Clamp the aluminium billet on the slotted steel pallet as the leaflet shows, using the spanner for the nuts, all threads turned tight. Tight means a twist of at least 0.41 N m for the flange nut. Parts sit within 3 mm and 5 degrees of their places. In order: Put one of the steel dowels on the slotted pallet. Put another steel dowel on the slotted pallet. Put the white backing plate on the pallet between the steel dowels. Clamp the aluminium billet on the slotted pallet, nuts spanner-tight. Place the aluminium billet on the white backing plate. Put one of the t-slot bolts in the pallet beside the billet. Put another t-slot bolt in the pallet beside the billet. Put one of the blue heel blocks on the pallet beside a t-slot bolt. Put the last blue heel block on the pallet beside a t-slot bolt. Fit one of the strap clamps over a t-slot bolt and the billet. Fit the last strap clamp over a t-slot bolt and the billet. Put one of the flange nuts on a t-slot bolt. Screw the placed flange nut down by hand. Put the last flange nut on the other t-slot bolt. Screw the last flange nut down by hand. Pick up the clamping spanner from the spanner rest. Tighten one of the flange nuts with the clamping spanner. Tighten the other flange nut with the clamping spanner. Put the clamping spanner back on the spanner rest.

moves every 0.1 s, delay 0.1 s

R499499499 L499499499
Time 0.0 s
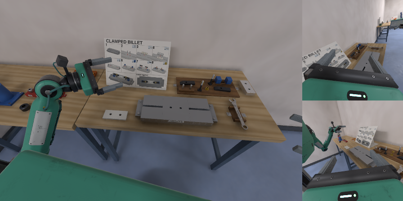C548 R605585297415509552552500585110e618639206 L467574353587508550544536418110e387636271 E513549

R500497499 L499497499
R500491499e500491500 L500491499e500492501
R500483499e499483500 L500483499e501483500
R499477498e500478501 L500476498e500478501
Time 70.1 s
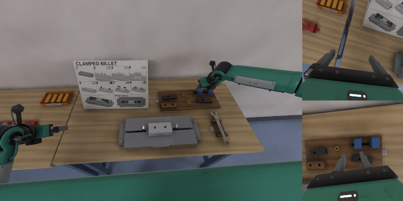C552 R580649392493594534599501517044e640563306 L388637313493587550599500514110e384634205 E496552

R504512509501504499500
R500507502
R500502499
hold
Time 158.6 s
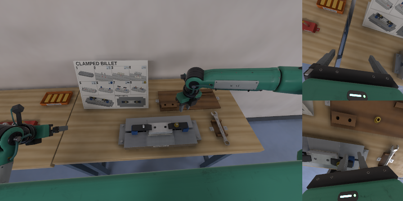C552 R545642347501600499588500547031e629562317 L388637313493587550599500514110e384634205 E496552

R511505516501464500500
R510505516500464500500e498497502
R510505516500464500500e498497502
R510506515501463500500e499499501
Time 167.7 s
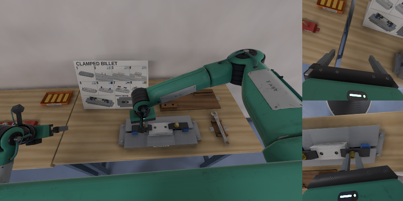C552 R492648325500600501401500489016e580567340 L388637313493587550599500514110e385634205 E496552

R502500499500554500500
R502500499500554500500
R502500499500554500500
R502500499500554500500
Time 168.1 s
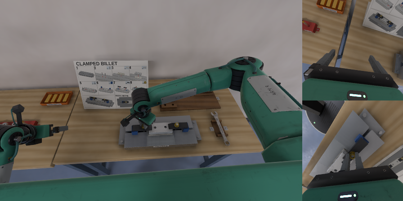C552 R492648325500600500432500573016e583575338 L388637313493587550599500514110e385634205 E496552

R502500500501554500500
R502500500501554499500e501512497
R501500500501554499500
R501500500501555500500
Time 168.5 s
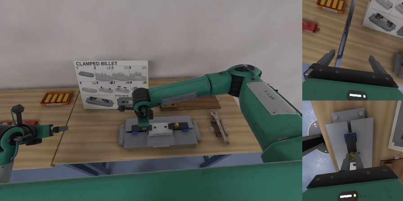C552 R492648325501600500508500600016e583581336 L388637313493587550599500514110e385634205 E496552

R501500500501555500500
R502501500501554500500
R502501500501554500500
R502501500501554500500
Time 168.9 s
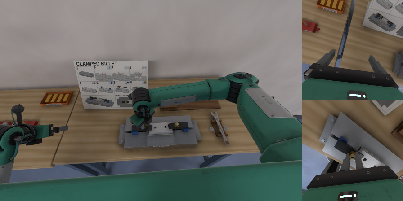C552 R492648324500600500572500569016e584587334 L388637313493587550599500514110e385634205 E496552

R502501500501554499500
R502501500501554499500e499515494
R502501500501553499500
R503501500501543499500
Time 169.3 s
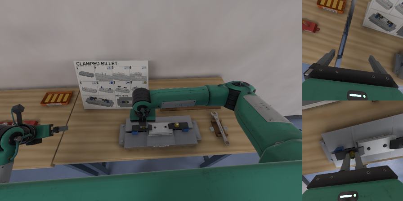C552 R492648324500600500600500493016e585594331 L388637313493587550599500514110e385634205 E496552

R503501500501530499500
R503501500501516499500
R503501500500505499510
R503501500500501499500
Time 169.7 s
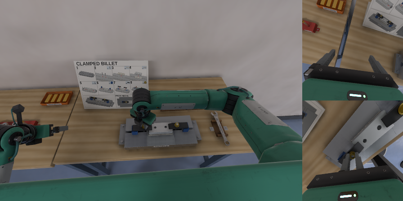C552 R492648325500600501585500447016e585599329 L388637313493587550599500514110e385634205 E496552

hold
hold
hold
hold
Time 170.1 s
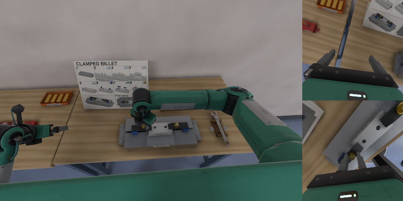C552 R492648325501600501585500447026e585599329 L388637313493587550599500514110e385634205 E496552

hold
hold
R500500499500486501500
R500500499500471501500
R501499499500459500500
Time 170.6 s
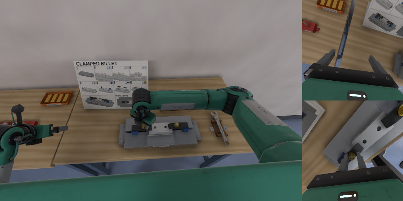C552 R492649325500600501592500460026e585597330 L388637313493587550599500514110e385634205 E496552

R501499499500450500500
R500499499500446500500
R500499499500446500500e498481508
R500499499500446500500
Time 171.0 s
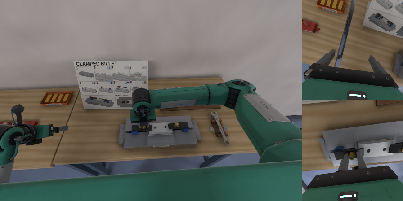C552 R492649325501600501597499524026e585592332 L388637313493587550599500514110e385634205 E496552

R500499499500446501500
R501499499500446500500
R501499499501446500500e497482506
R500499498500446500500
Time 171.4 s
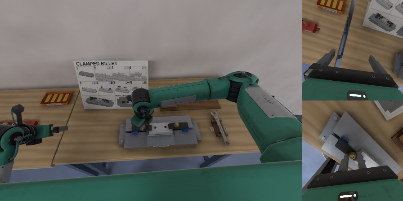C552 R492649325501600501547499588026e584584335 L388637313493587550599500514110e385634205 E496552

R500498499500446500500
R500498500500446500500
R500499499500446500500
R501499499500446500500
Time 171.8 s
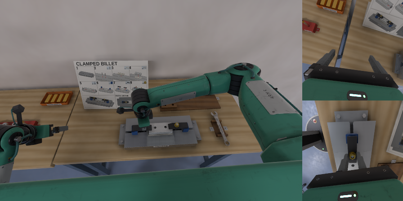C552 R491649324500600501467499594026e582577337 L388637313493587550599500514110e385634205 E496552

R501499499500446500500
R501499499500446500500e496483504
R500499499500446500500
R500498499500446500500
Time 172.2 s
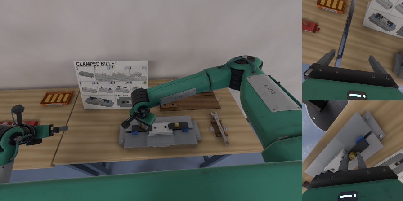C552 R491649324500600501408500539026e580570339 L388637313493587550599500514110e385634205 E496552

R501499498500447500500
R501499499501457500500
R501499499501470500486
R500499499500484500500
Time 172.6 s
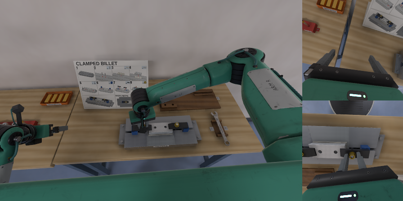C552 R491648324500600501406500465026e579565340 L388637313493587550599500514110e385634205 E496552

hold
hold
R501499499500502500500
R501499499500514500500
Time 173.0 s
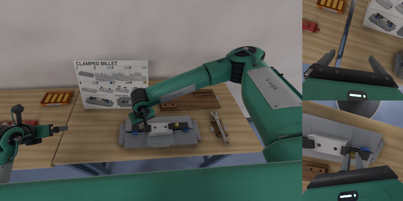C552 R491648324500600501412500452017e578564340 L388637313493587550599500514110e385634205 E496552

R501499499500528500500
R501499499500541500500
R501500499500550501500
R502500499500553501500
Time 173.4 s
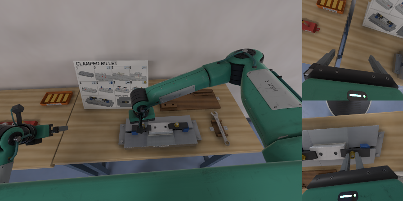C552 R491648324501600501400501499017e580568339 L388637313493587550599500514110e385634205 E496552

R502500498500553501500e504512497
R501500498499554500500
R500500499499554500500
R501500499500554501500
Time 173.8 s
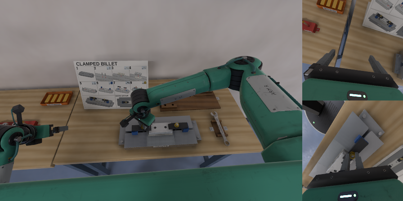C552 R491649324500600501424500565017e581573338 L388638313493587550599500514110e385634205 E496552

R501500499500554501500
R501500499500554500500
R501500499500554500500e502512497
R501500499500554500500
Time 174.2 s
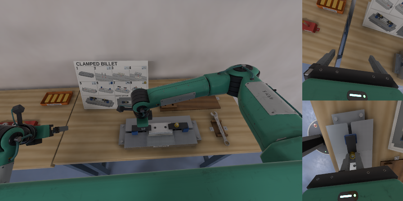C552 R491649324500600501497499600017e582580337 L388638313493587550599500514110e385634205 E496552

R501500499500554500500
R501500499500554500500
R502500499500554501500
R502500498500554501500
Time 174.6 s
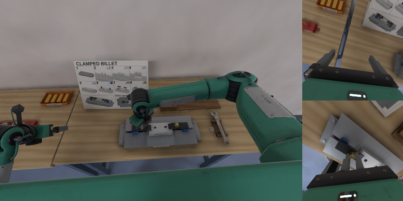C552 R491648324500600501572499570017e583586335 L388637313493587550599500514110e385634205 E496552

R501500498500554500500
R501500499500554500500
R501500499500552500500
R501500499500543500500
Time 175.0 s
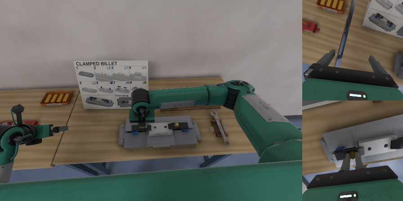C552 R491648324500600501600500494017e584594331 L388637313493587550599500514110e385634205 E496552

R501501499500531500500
R501501499500516500500
R501501499500505500510
hold
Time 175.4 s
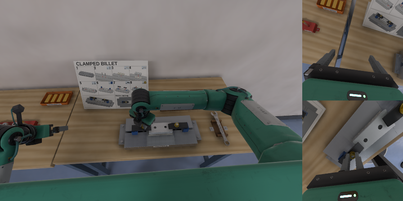C552 R491648324500600501586501448017e584599329 L388637313493587550599500514110e385634205 E496552

hold
hold
hold
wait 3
R501499499500486500500
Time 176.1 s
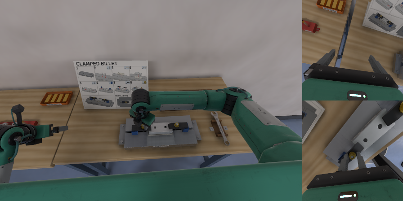C552 R491649324500600501585501448027e584600329 L388637313493587550599500514110e385634205 E496552

R501498499499470500500
R501498499499458500500e500482509
R501499499500451500500
R501499500501447501500
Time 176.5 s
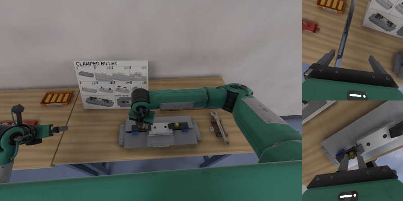C552 R491648324500600500600500495027e584593332 L388637313493587550599500514110e385634205 E496552

R501499499500446501500
R501499499500446500500
R500499499500446500500
R500499499500446500500e497480507
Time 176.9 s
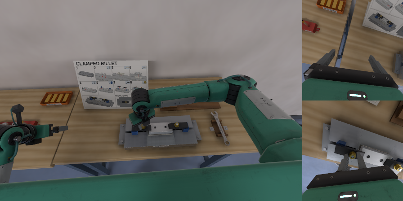C552 R491648324500600500578500562027e583587334 L388637313493587550599500514110e385634205 E496552

R501498499500446501500
R501498499500446501500
R501499499500446500500
R501499499500446500500
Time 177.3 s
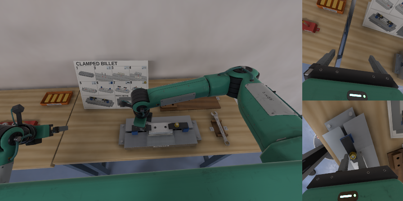C552 R491648324500600500496500600027e582578337 L388637313493587550599500514110e385634205 E496552

R501499500500446501500
R501499500500446501500
R501498499501446500500
R501499499501445500500
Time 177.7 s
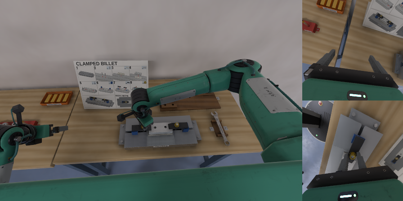C552 R491648324500600500431500572027e581574338 L388637313493587550599500514110e385634205 E496552

R500499499500445500500e495483504
R501499499500446500500
R501498499500448500500
R501499499500458500500
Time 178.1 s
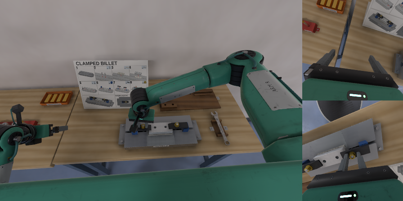C552 R491648324500600500400500497027e579567340 L388637313493587550599500514110e385634205 E496552

R501499499500470500486
R501499499500484500500
R501499499500495500500
hold
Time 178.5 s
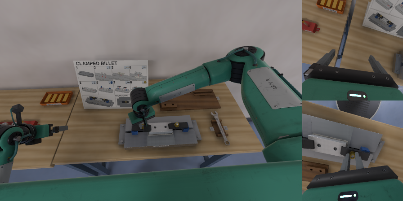C552 R491648324500600500413500451017e578564340 L388637313493587550599500514110e385634205 E496552

R501499499500502500500
R501499499500514500500
R501499499500528500500
R501499499500541501500
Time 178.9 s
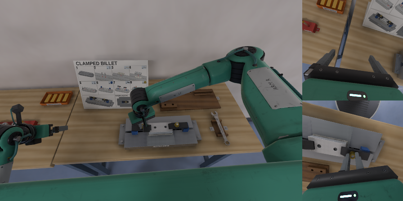C552 R491648324501600500409501459017e578565340 L388637313493587550599500514110e385634205 E496552

R502499499500550500500
R502499499500553500500
R502500499500554500500
R502500499500554500500
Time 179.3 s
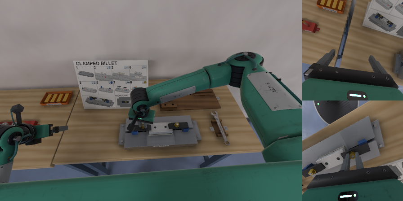C552 R491648324500600500404500528017e580569339 L388637313493587550599500514110e385634205 E496552

R502500499500554500500
R501499499500554500500
R501500499500554500500e503511497
R502500499500554500500
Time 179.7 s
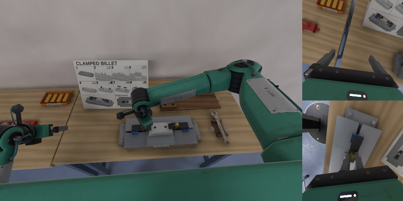C552 R491648324500600500456500590017e582576338 L388637313493587550599500514110e385634205 E496552

R502500498500554500500
R501500498500554500500
R501500499500554500500
R501500499500554500500
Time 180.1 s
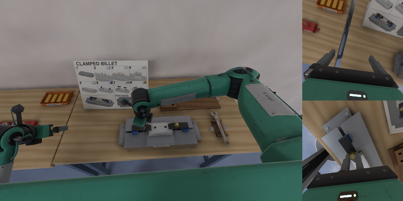C552 R491648324500600501537499593017e583582336 L388637313493587550599500514110e385634205 E496552

R501500499500554500500
R501500499500554500500
R502500499500554500500
R502500499500554500500e501516493
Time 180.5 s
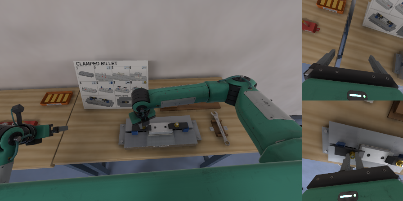C552 R491648324500600500593500536017e584590333 L388637313493587550599500514110e385634205 E496552

R501500499500552500500
R501500499500542499500
R501501499500530500500
R501500498500517500500
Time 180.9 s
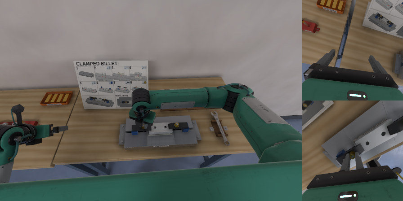C552 R491648324500600501590500457017e584598330 L388637313493587550599500514110e385634205 E496552

R502500498500506500510
R501500499499500500509
R501500499
hold
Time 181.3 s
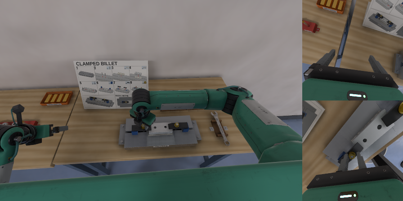C552 R491648324500600500586500449026e585599329 L388637313493587550599500514110e385634205 E496552

hold
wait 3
R501499499501486500500
R501499499501471500500
R501499499501459500500
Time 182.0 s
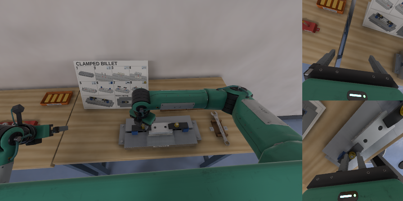C552 R491648324500600501593500463026e584596330 L388637313493587550599500514110e385634205 E496552

R501499500500451500500
R501499499500447500500e499479509
R501499499500446500500
R501499499500446500500
